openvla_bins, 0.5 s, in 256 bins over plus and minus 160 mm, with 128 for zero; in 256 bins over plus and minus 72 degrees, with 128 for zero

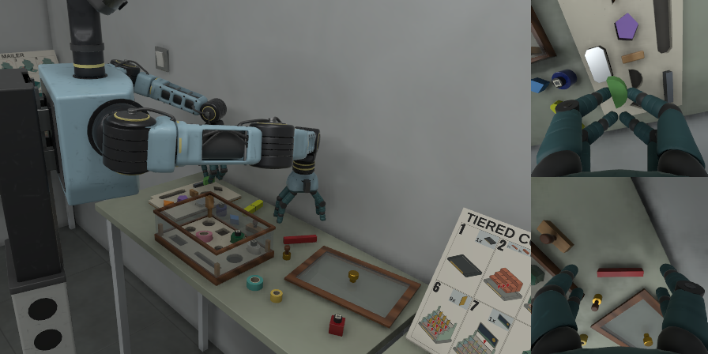R 96 105 1333, -4 92 40, 98 -4 19, 108, tips 19 -63 131, 19 62 132, -19 62 131, -19 -62 131. L -168 -1 1542, -4 92 40, -47 -37 80, 17, tips 19 16 130, 19 -17 131, -19 -9 128, -19 7 128. Base. Camera 704, 4 -92 -40

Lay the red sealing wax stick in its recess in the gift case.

128 136 132 128 128 128 249 128 128 128 128 128 128 128 128 128 128 128 128 120 145 150 128 129 129 4 128 128 128 128 128 128 128 128 128 128 128 128 128 128 128
